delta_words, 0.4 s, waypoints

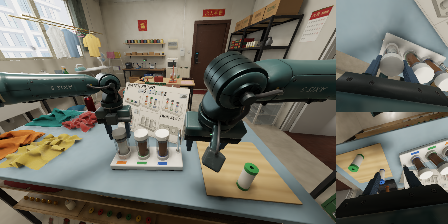R 96 230 229, 4 94 34, -99 0 11, 63. L -191 292 357, 0 100 -1, 99 0 13, 55. Base. Head -5 28. Camera 433, 0 46 89, 100 0 0

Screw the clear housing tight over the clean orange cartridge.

L right 0 cw 48 tipright 1 close 10
